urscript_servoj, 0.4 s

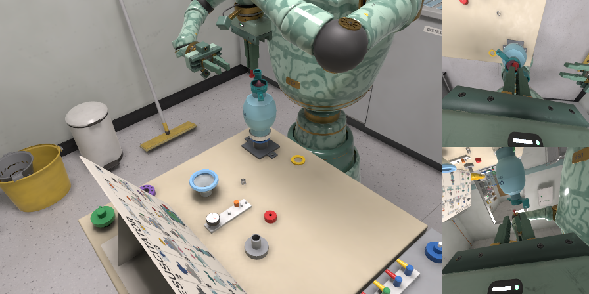R joints 20 64 -41 123 162 -50 -85, 336 -113 210, 0 100 -2, -100 0 1, 22. L joints 99 20 -75 120 146 -130 -38, 347 45 285, 0 1 -100, -10 -99 -1, 5. Torso joints 314. Base. Camera 881 707 712, -41 -66 -63, -80 59 -10
servoj([0.3559, 1.1137, -0.7178, 2.1402, 2.8333, -0.8745, -1.4832]) # right
rq_move(205) # right
servoj([1.7214, 0.3572, -1.3027, 2.0991, 2.5441, -2.2677, -0.6622]) # left
rq_move(243) # left
set_torso([0.314])
set_base([0.000, 0.000, 0.0000])

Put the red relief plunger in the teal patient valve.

servoj([0.3567, 1.1142, -0.7183, 2.1409, 2.8320, -0.8734, -1.4823]) # right
servoj([1.7489, 0.1929, -1.3387, 2.0586, 2.4950, -2.1944, -0.5731]) # left
rq_move(242) # left
set_base([0.000, 0.000, 0.0001])
